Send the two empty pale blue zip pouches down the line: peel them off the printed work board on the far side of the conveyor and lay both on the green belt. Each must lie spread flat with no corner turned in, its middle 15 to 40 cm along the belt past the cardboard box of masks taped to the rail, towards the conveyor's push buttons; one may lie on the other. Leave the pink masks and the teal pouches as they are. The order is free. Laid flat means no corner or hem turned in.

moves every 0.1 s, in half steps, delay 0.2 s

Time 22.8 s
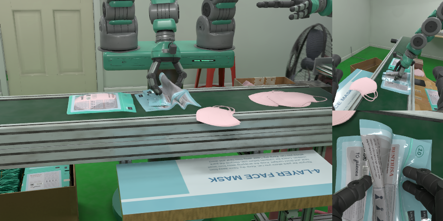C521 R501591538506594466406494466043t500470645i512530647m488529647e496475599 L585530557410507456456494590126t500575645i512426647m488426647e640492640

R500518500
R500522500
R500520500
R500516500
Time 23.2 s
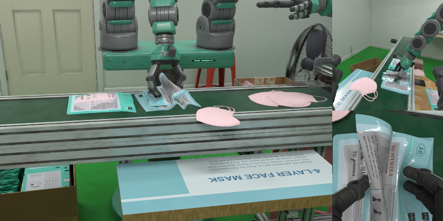C521 R501593538506594466406493466044t500469645i512530647m488531647e496476597 L585530557410507456456494590126t500575645i512426647m488426647e640492640

R500512500t500497500i500503500m500502500
R502508499t500496500m500503500
R503506501m500503500
R503506501t500493501i500504500m500507500
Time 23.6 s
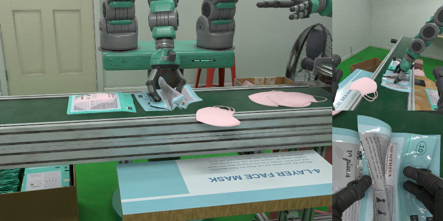C521 R501597538506594466406493466045t500469645i512530647m488531647e495478595 L585530557410507456456494590126t500575645i512426647m488426647e640492640

R503504501i500503500m500505500
R504504500t500488501i500506500m500509500
Rt500491501i500502500m500505501
R503506503502500499500t500486500i500506500m500506500
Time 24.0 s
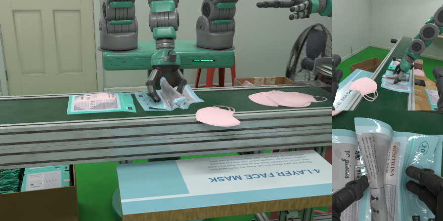C521 R502597538506594466406494466052t500466645i512534647m488535646e496478595 L585530557410507456456494590126t500575645i512426647m488426647e640492640

R503506503t500490500i500503500m500501500
R505506502500500500500t500486499i500507500m500505500
Ri500504500m500504500
R503504501500500500500t500488499i500507500m500508500
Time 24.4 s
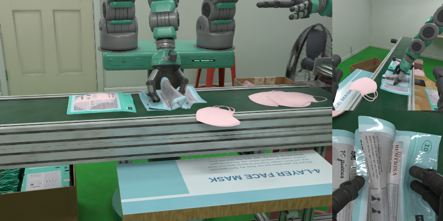C521 R502597538507594467406495466067t500456645i512539647m488541646e495478595 L585530557410507456456494590126t500575645i512426647m488426647e640492640

R503504501m500508500
R504504500t500491500i500507500m500511500
R504504500t500496500i500504500m500509500
R504502500501500497500t500494500i500506500m500511500
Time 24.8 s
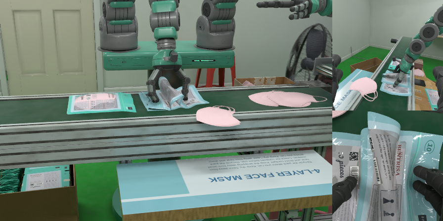C521 R503597538507594466406495466083t500445644i512546647m488546646e496478595 L585530557410507456456494590126t500575645i512426647m488426647e640492640

R503504503t500496500m500508499
Rt500497500
Rt500500501m500503500
Rt500501501m500500501
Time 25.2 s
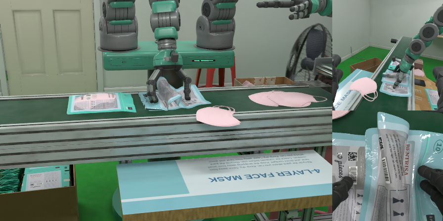C521 R504597538508594467406496466097t500441645i512552647m488556646e495478595 L585530557410507456456494590126t500575645i512426647m488426647e640492640

Rt500502501m500499501
R502500499t500503500m500497500
R502492499t500505500m500496500
R500480500t500504500i500498499m500498500
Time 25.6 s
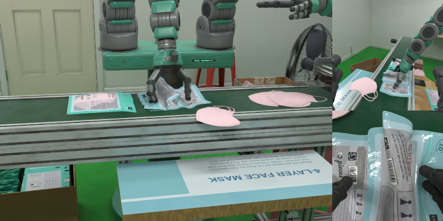C521 R504597538508594467406496466099t500440645i512553647m488559646e495478595 L585530557410507456456494590126t500575645i512426647m488426647e640492640

R496474500t500508500i500493499m500493500
R494474500t500511500i500489500m500488500
R493480499i500487500m500487500
R493488499t500507500i500488500m500487500
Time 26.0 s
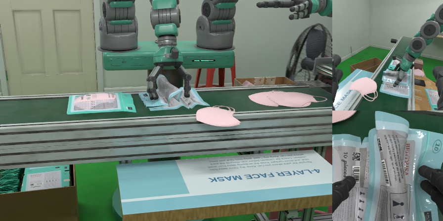C521 R504594538508594467406496466090t500446645i512550646m488555646e495476597 L585530557410507456456494590126t500575645i512426647m488426647e640492640

R493494499499500503500t500505500i500495500m500488500
R493498499t500505500i500496500m500495500
R493500499t500506500m500495500
R493502499
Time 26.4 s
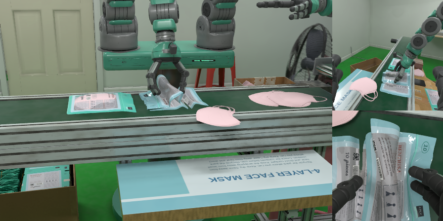C521 R502591538507594466406495466064t500457645i512537646m488538646e495474599 L585530557410507456456494590126t500575645i512426647m488426647e640492640

R493500499t500505500
R493500499t500503500i500497500m500498500
R494502500501500502500t500509499i500492499m500493499
R494502500t500502500i500498500m500498500
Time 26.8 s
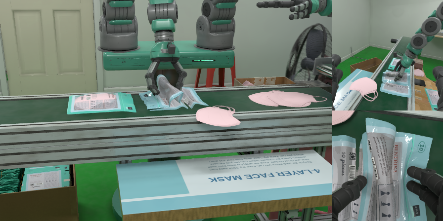C521 R501591538507594466406495466056t500463645i512535646m488535646e494474598 L585530557410507456456494590126t500575645i512426647m488426647e640492640

R493504499i500502500m500501500
R493504499t500497501
R493506499t500498500
R493508499498500501500
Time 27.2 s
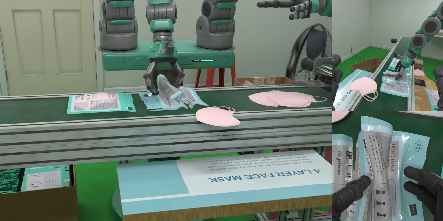C521 R499592538506594467406494466050t500466645i512533646m488533646e493474597 L585530557410507456456494590126t500575645i512426647m488426647e640492640

R496516500
R498522501
R501524502
R501520502t500497500i500503500m500503500
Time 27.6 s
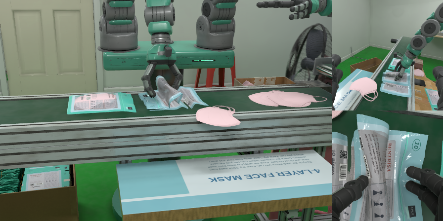C521 R498593538506594466406494466053t500464645i512534646m488534646e493475596 L585530557410507456456494590126t500575645i512426647m488426647e640492640

R503512501
Rt500496500m500503500
Rt500492501i500504501m500506501
R503504501502500499500t500493501i500502500m500504501
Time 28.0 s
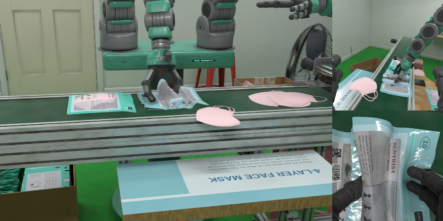C521 R498597538506594466406494466054t500464645i512536646m488535646e492477594 L585530557410507456456494590126t500575645i512426647m488426647e640492640

Rt500488501i500505500m500509501
R503504501t500492501i500502500m500505500
R503504501t500487500i500506500m500510500
R503506503500500500500t500491500i500503500m500506500
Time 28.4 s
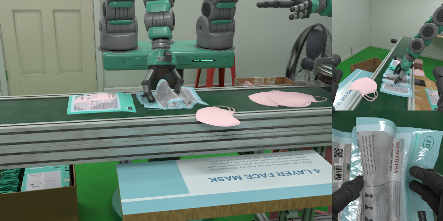C521 R499597538507594467406495466063t500460645i512539647m488540647e492477594 L585530557410507456456494590126t500575645i512426647m488426647e640492640

R503506503t500486499i500507500m500510499
R503504503500500500500
R503504501t500488499i500507500m500510499
R503504501i500504500m500506500
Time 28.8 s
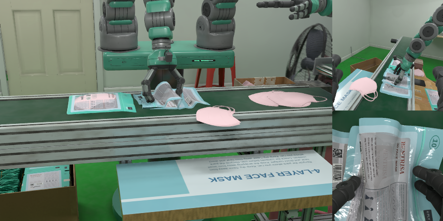C521 R499597538507594467406495466079t500451645i512544647m488548647e492477594 L585530557410507456456494590126t500575645i512426647m488426647e640492640

R503502501500500500500t500492500i500506500m500508500
R503502501t500496500i500504500m500502500
R503502501t500495500i500506500m500503500
R503502501500500500500
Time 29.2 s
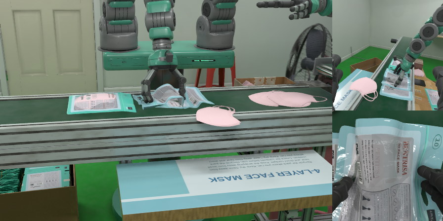C521 R500597538508594467406496466098t500440645i512551647m488557646e492477594 L585530557410507456456494590126t500575645i512426647m488426647e640492640

Rt500498500m500500501
Rt500501500m500498501
Rt500504501
Rt500510501i500496500m500495500
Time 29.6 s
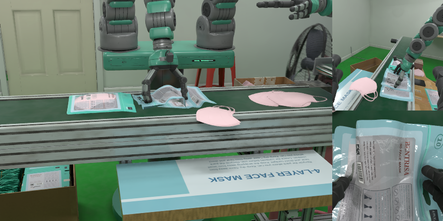C521 R500597539508594467406496466106t500436645i512556647m488560646e492477594 L585530557410507456456494590126t500575645i512426647m488426647e640492640

Rt500512502i500494501m500493501
R500502500t500509501i500497500m500495500
R500500500t500501501i500504500m500501501
R502500499t500495500i500508499m500505500
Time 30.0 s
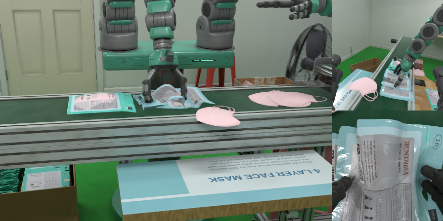C521 R500597539508594467406496466097t500441645i512554647m488557647e492477594 L585530557410507456456494590126t500575645i512426647m488426647e640492640

R504500500t500496500i500506500m500504500
R507502501t500492499i500507499m500506499
R507502501t500496499i500502500m500502500
R506500500t500490499i500506500m500506500
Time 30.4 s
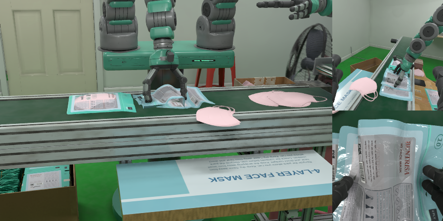C521 R501597539508594467406496466102t500440646i512559647m488559647e492477594 L585530557410507456456494590126t500575645i512426647m488426647e640492640

R508500499t500496499i500501500m500501500
R508500499499500498500t500492499i500506500m500506500
R507500501t500497499i500502500m500502500
R507500501t500492499i500507500m500507500
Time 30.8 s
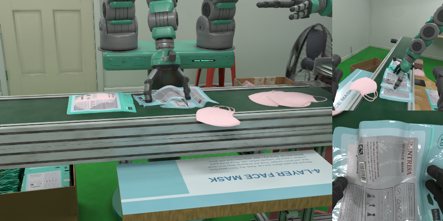C521 R503597539508594467406496466115t500432645i512564647m488564647e494478595 L585530557410507456456494590126t500575645i512426647m488426647e640492640

R507500501t500497500i500501500m500502500
R506500500t500495501i500506500m500506500
R506500500t500498501m500505500
Rt500500501i500504500
